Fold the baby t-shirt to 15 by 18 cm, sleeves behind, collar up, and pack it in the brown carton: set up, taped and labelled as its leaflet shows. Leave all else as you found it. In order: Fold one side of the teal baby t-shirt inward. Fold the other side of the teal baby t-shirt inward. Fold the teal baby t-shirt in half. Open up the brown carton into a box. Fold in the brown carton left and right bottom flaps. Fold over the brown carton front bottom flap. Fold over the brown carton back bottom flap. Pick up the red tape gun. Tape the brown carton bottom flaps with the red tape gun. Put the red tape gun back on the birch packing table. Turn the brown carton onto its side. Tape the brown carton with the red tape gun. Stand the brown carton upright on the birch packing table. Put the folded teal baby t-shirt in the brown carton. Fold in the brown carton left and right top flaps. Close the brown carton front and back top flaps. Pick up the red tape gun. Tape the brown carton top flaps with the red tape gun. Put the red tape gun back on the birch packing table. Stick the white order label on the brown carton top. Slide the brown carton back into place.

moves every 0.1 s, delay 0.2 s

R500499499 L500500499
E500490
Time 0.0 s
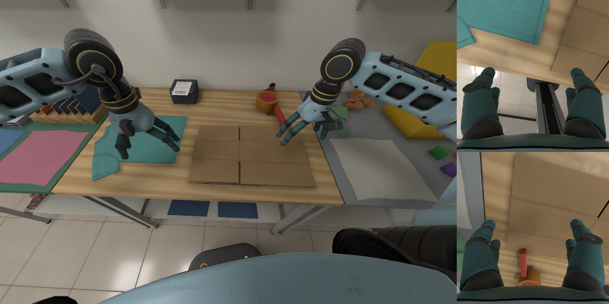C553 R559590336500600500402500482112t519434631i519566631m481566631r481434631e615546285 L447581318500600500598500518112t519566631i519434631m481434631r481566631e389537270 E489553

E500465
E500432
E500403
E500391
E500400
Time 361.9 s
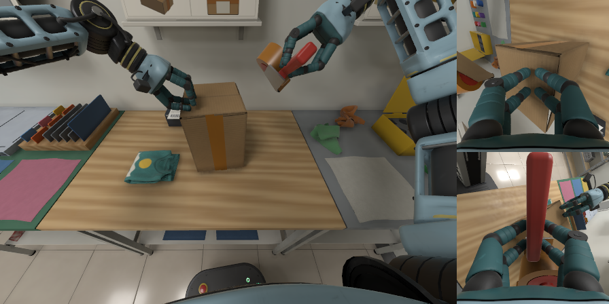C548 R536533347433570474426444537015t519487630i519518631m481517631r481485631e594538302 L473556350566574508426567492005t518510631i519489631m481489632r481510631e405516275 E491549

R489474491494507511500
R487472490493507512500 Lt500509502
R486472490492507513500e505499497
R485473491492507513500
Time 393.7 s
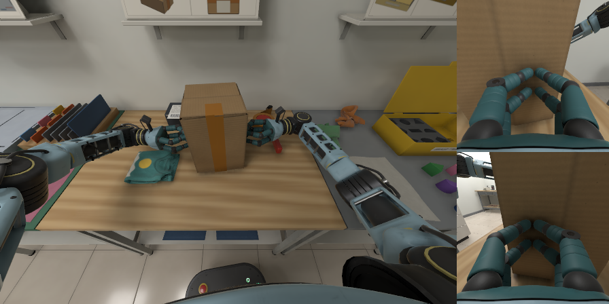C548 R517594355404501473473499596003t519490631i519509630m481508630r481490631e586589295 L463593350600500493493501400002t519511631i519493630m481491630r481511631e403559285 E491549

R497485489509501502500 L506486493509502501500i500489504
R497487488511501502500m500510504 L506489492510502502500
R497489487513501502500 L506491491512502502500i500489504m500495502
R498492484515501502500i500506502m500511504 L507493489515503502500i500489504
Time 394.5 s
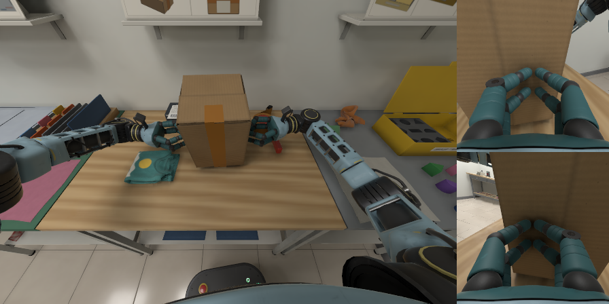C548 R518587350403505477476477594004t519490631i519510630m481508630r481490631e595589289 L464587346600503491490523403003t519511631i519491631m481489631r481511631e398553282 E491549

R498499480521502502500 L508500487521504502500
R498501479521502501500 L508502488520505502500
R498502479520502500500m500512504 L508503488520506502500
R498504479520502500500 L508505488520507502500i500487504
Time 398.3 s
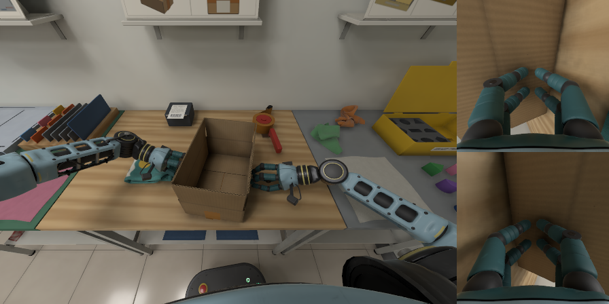C548 R523612320411542517458409507008t519490631i519514633m481516633r481490631e619582250 L466612330589542483458591508012t519511631i519483633m481487632r481511631e391555275 E491549

R512488497499500497500m500489497 L474475504501497510500i500511497m500502499
R512485497499500496500m500486496 L472476505501496511500i500515496
R512485497499500496500m500488497 L470479505501496512500
R512485496500500496500m500493498 L469480506501496513500
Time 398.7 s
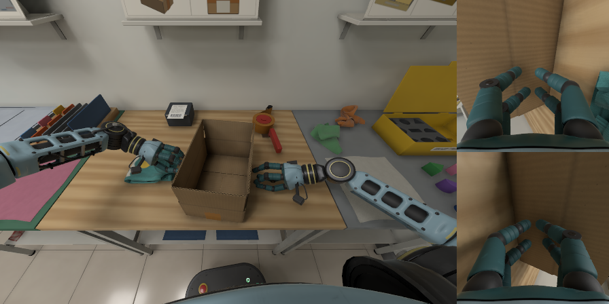C548 R527610319412544516456410507006t519490631i519511631m481523634r481490631e620579249 L459605331586549486451587508018t519511631i519477635m481489631r481511631e388548273 E491549

R512486497500500496500 L468481506501496513500i500504499
R512486497499500496500 L467482507501496513500
R512486497499500496500 L466484508501495513500e496489491
R512486497499500496500 L465486509501495513500e497492493
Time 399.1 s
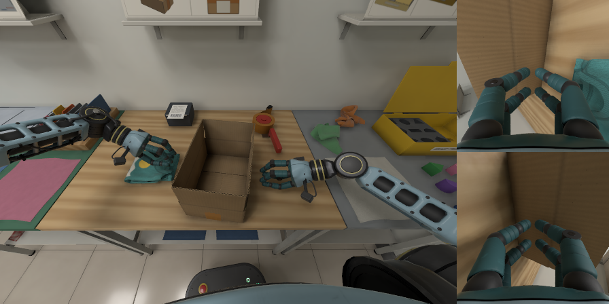C548 R531606318414549516452413508005t519490631i519511631m481511631r481490631e622576247 L449599334579561490439579506006t519511631i519489632m481489631r481511631e386541269 E491549

R512486497500500496500 L464487509501495513500
R512487497500500496500 L463489509501496512500
R512488497499500496500 L464491509501496512500
R510489497499500496500 L467494508501497510500
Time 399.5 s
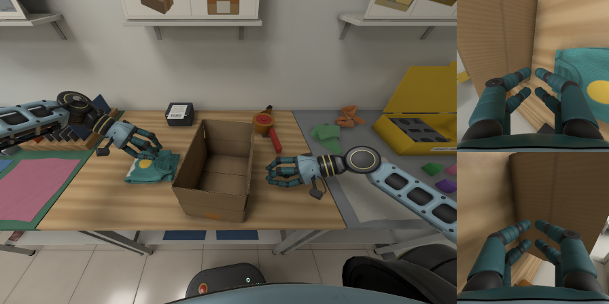C548 R535602318416553515448415509005t519490631i519511631m481511631r481490631e622575245 L438594337569572495428570504005t519511631i519490631m481489631r481511631e385538266 E491549

R508491497 L472497507501497509500
R506492498500499498500 L478498506501498507500e501501502
R504495498 L486499504e500505502
R502497499500500499500 L493499501500499503500
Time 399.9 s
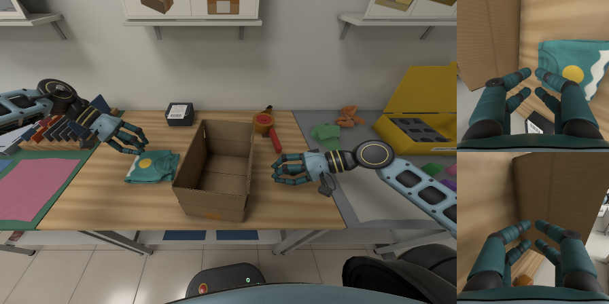C548 R538598317419556515445417510005t519490631i519511631m481511631r481490631e622575243 L426592340561579499421561501005t519511631i519490631m481489631r481511631e385536266 E491549

hold
hold
hold
L496500500t500506500i500494500m500494500r500506500
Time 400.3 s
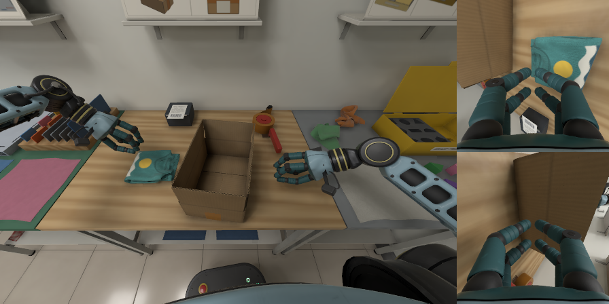C548 R540597317419557515444418510005t519490631i519511631m481511631r481490631e622575243 L422592341557582500418557500005t519511631i519490631m481489631r481511631e385537266 E491549

L491502501t500518500i500482500m500482500r500517500
L485504502t500519500i500480500m500480500r500519500
L481506502t500514500
L478508503r500508499
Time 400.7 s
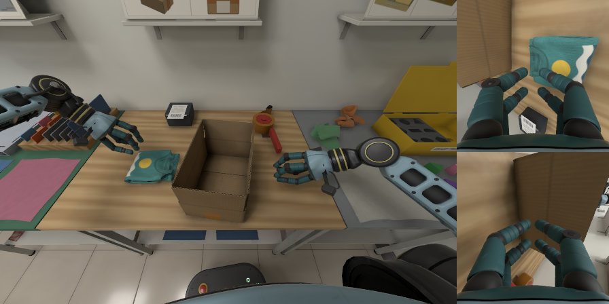C548 R539597317419557515443418510005t519490631i519511631m481511631r481490631e622575243 L421592342557582500418557500024t519521631i519481632m481480631r481520632e385537266 E491549

L476510503
L476512503
L477513504r500501500
L479514503
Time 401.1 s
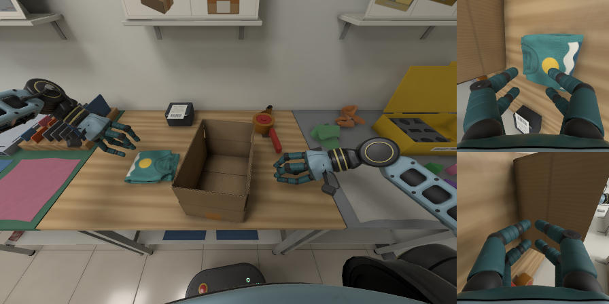C548 R540597317419557515443418510005t519490631i519511631m481511631r481490631e622575243 L414595343557582500418557500045t519530631i519469631m481469631r481530631e385539267 E491549

L482515503
L485517501
L489517501
L493518501
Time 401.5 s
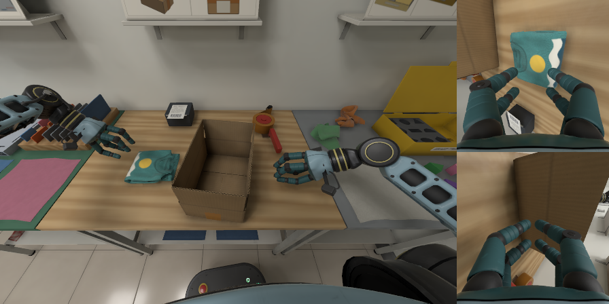C548 R540597317419557515443418510005t519490631i519511631m481511631r481490631e622575243 L407600344557582499418557500045t519531631i519469631m481469631r481531631e386542269 E491549

L496518500
L499520500
L501521499
L503522499
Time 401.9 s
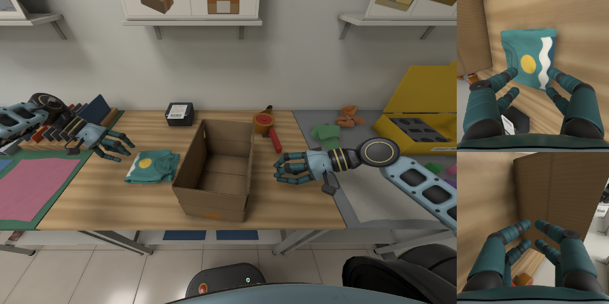C548 R540597317419557515443418510005t519490631i519511631m481511631r481490631e622575243 L404606345557582499418557500045t519531631i519469631m481469631r481531631e387545271 E491549

L505522499
L506520499
L506518499
L506514499
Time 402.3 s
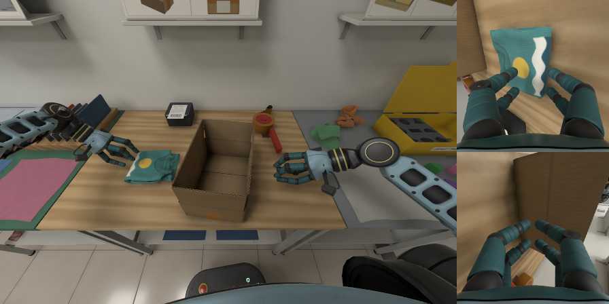C548 R540597317419557515443418510005t519490631i519511631m481511631r481490631e622575243 L405613345557582499418557500045t519531631i519469631m481469631r481531631e388548272 E491549

L505511499
L504507499
hold
hold
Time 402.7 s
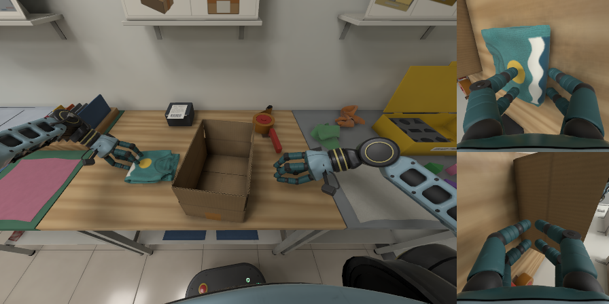C548 R540597317419557515443418510005t519490631i519511631m481511631r481490631e622575243 L407618345557582500418557500045t519531631i519469631m481469631r481531631e388550273 E491549

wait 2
L501500499500500502500
L502502499500500505500
L503503499500500508500
L503503499501500509500
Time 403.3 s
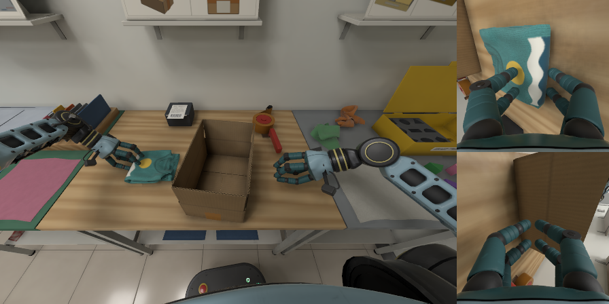C548 R540597317419557515443418510005t519490631i519511631m481511631r481490631e622575243 L408619345557582500418557500045t519531631i519469631m481469631r481531631e388551273 E491549

L503502498
hold
hold
hold
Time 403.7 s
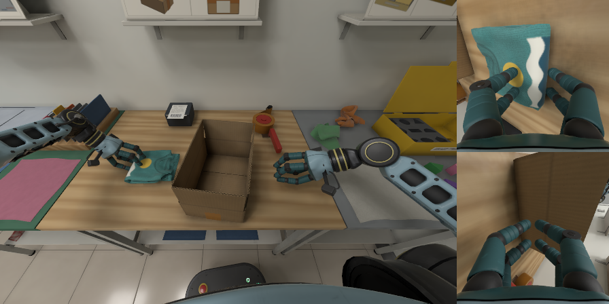C548 R539597317419557515443418510005t519490631i519511631m481511631r481490631e622575243 L408620345550587500413550500045t519531631i519469631m481469631r481531631e388548272 E491549

Lt500501500
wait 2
L500501499
hold
L500502499
Lr500501500
Lt500502500
hold
L501501499499500500500
Lt500503501r500502501
Lt500496501i500506500m500505500r500496501
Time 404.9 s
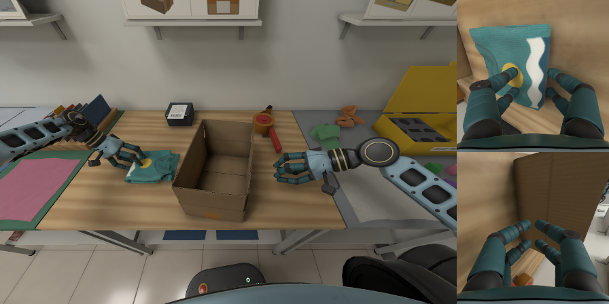C548 R539597317419557515443418510005t519490631i519511631m481511631r481490631e622575243 L408620345549587500413549500045t519530631i519469631m481469631r481530631e388548272 E491549

L501502499
L502503499t500495500m500505500r500495500
L502503499t500494500i500506500m500505500r500495500
L503503499t500494500i500506500m500505500r500495500
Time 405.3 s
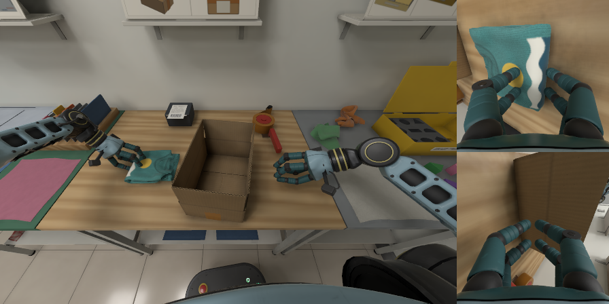C548 R539597317419557515443418510005t519490631i519511631m481511631r481490631e622575243 L408621345548588499412548500037t519527631i519473632m481472631r481527631e388548273 E491549

L503503499t500495500i500506500m500505500r500495500
L503502499t500494500i500506500m500505500r500495500
L503502499t500495500i500506500m500505500r500496500
L503502499t500495500i500506499m500505500r500496500e502499502
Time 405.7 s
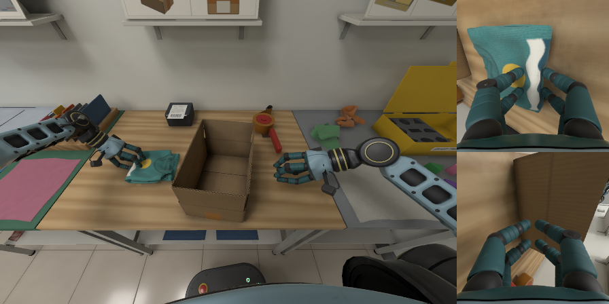C548 R539597317419557515443418510005t519490631i519511631m481511631r481490631e622575243 L409621345548587500413548500025t519520631i519479632m481477631r481520631e388549273 E491549

L502502499t500494500i500506500m500505500r500496501e502499502
L502502499t500495500i500506500m500505500r500496501e502499501
Re501497502 L502502499t500494500i500506500m500505500r500496501e502500502
L502502499t500494500i500506499m500506500r500495500
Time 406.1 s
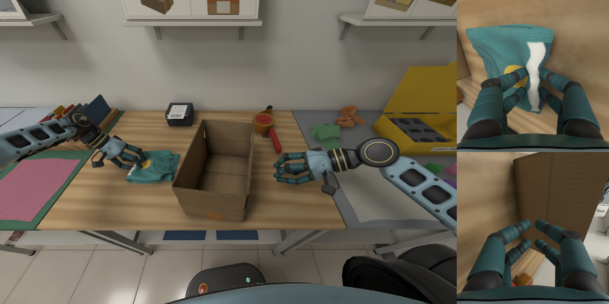C548 R539597317419557515443418510005t519490631i519511631m481511631r481490631e622575243 L410622345549587499413549500012t519514631i519485631m481482631r481515631e389549273 E491549

Lt500494500i500507499m500506500r500495500
Lt500494499i500507499m500507499r500495500
L501501499t500493499i500503499m500508499r500495500
Lt500498499m500508499r500494500
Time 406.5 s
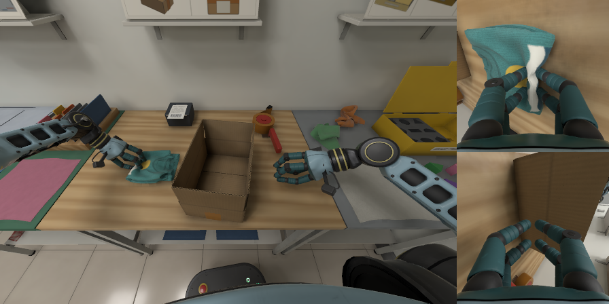C548 R539597317419557515443418510005t519490631i519511631m481511631r481490631e622574243 L410623345549587499413549500006t519509632i519488632m481485632r481511631e389548273 E491549

Lm500503499r500493499
Lt500492496i500515494m500513494r500490495
Lt500481490i500529485m500528485r500476485
Lt500473484i500540473m500540473r500465474
Lt500472482i500542470m500541471r500463472
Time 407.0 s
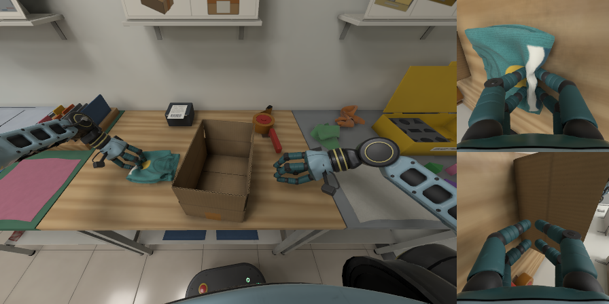C548 R539597317419557515443418510005t519490631i519511631m481511631r481490631e622574243 L411623345549587500413549500004t518507632i519487632m481486633r481508632e389548273 E491549

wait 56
L500497499501500501500
L500493499501500502500
L501488499500500503500
L502485499500500503500
L504481498500500503500e497494497
